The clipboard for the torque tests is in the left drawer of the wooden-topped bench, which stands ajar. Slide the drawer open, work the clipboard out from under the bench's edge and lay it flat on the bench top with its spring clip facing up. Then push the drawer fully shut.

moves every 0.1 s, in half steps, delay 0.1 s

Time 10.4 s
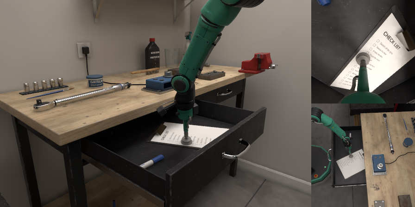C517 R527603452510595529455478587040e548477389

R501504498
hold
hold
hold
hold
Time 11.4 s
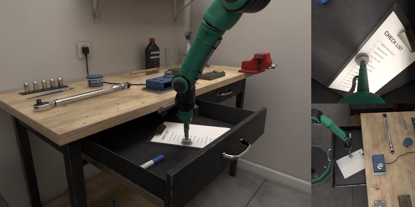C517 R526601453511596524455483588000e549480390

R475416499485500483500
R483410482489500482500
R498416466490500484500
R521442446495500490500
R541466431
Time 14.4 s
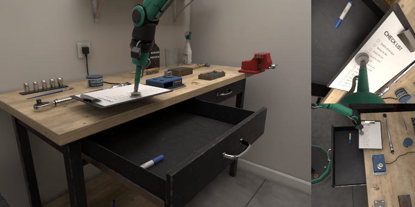C517 R477556447482597518402481499000e538463381

R468544530
R479532519505500506500
hold
R490496512
R493502508503500503500
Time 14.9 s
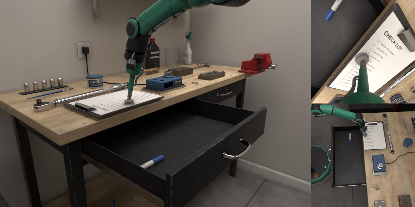C517 R473562450480596519402480495000e538476382

hold
hold
R494500506503500503500
hold
R491502508503500505500
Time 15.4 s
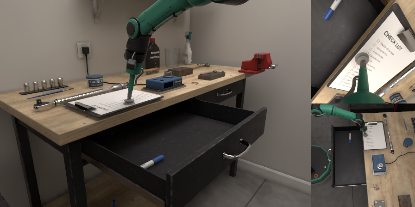C517 R473562451479596520402480495000e537474382

R492508506503500505500
R491510508505500506500
R491510508
R494514506
R494514505
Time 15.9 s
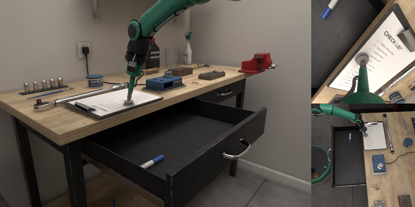C517 R472564451477595521403478494000e538474382

R494514506
R494516506
R496502505
hold
hold
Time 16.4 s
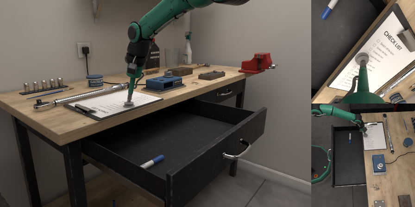C517 R472565451478595521403478494000e538474382

hold
hold
hold
R488502511499500502500
R488504513500500500500
hold
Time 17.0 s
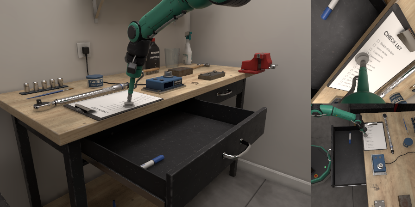C517 R472565451479596520402479495000e538477382

R491504510498500499530
hold
hold
R491504510501500503500
R497502503
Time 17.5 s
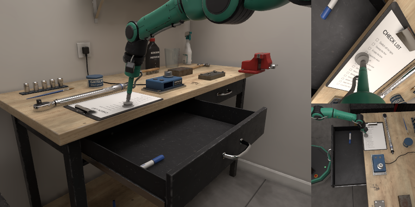C517 R471565452479596519402480495040e538485381

R506484495
R514472488500502500500
R517464485500504500500
R518466483500504500500
R529472474501508503500
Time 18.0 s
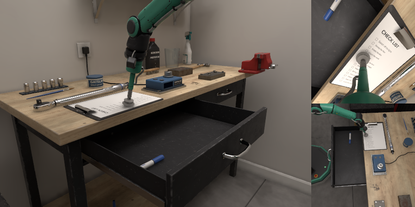C517 R473560450479596520402479497040e538469382

R546484460501512504500
R559490452501516504500
R571494443499518504500
R580496433499520504500
R586498426498520506500
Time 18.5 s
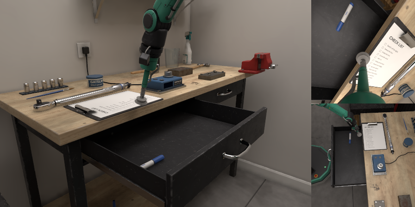C517 R489557437478595524404475512040e544439376

R587502425498518506500
R586506426499518504500
R586508426499516504500
R584508428499514504500
R581510429499514504500
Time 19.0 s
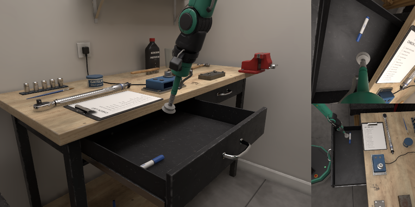C517 R512558417477593528409469526040e553425369

R581510429497516503500
R583510430497516503500
R583510430499516504500
R584512428499516504500
R580520431499518504500
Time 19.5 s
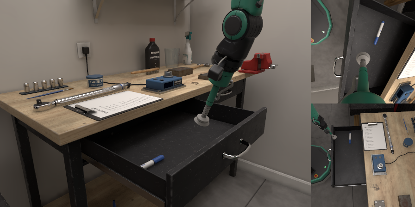C517 R535562398477593530415466540040e559420366

R575532436499522504500
R555558452498522506500
R529586474496520505500
R506598494496518505500
R491594508498516506500
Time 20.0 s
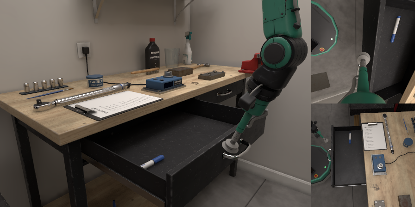C517 R547577387478592532425463555040e557432373

R482568517502512507500
R474536523504506508500
R468514528504502508500
R465506531506500506500
R450502545512498510500
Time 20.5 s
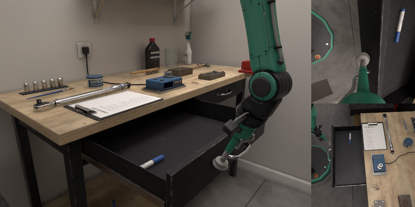C517 R541590393475590536432457559040e550450378

R435500559517498514500
R423496572520498517500
R420496575519498519500
R418498575519498519500
R418498573519498519500
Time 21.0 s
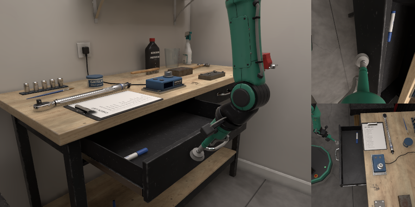C517 R525591407463580547438441551040e547456378

R420496573519500519500
R421496572519500519500
R421496572519500521500
R421496572517498520500
R421496572517498520500
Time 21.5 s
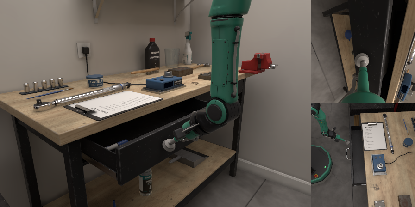C517 R504591426450563560450423540040e544468379

R421494572517500520500
R423496570517500518500
R424496568517500518500
R428498563515500517500
R433496559513498512500
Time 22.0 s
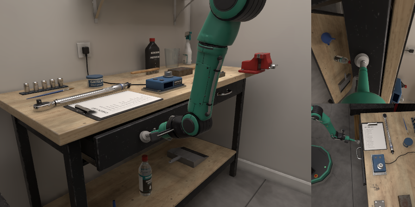C517 R482591446440541569466409525040e542488378

R445496550510498507500
R459496537506498506500
R471498526
R481500519
R486502512
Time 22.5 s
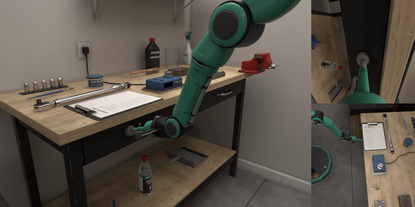C517 R472590455437534570471406520040e542498377

R485500514
R483496515
R480494517
R477492520
R474490523
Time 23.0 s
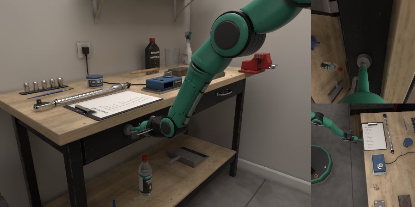C517 R468592459437535569470407520040e543504376

R477488520
R477488520
hold
hold
R501488498
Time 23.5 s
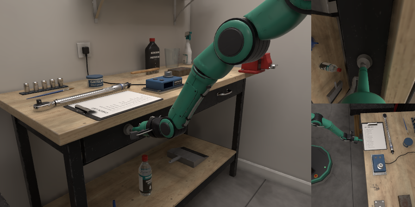C517 R468592459437534569471406520040e544506376

R524488476
R544492459
R558496449
R564488445495500494500
R561476446494500492500
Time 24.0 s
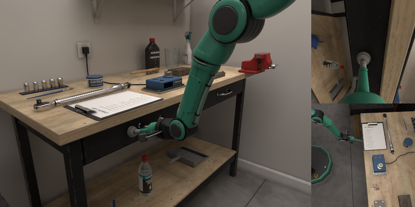C517 R477590450437535569470407520040e542495378

R558460449489500488500
R556450448483500482500
R552442454481500479500
R550446455483500480500
R532466472489500488500
